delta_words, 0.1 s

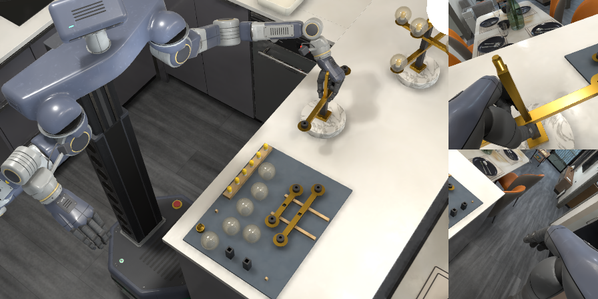R -431 1222 683, 0 100 0, 85 -1 -52, 96, tips 15 -12 123, 21 106 124, 4 106 125, -13 107 122, -28 104 102. L 238 1484 1301, -21 93 -31, -82 0 57, 6, tips 16 -31 125, 16 -60 125, 7 -45 63, -11 -43 56, -22 -42 51. Base. Camera 1614, -6 80 59, 100 8 0

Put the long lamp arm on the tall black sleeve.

R right 0 tipaway 0 L down 1 tipaway 0 open 3t500502500i500497500m500500500r500501500l500500500 B500500500
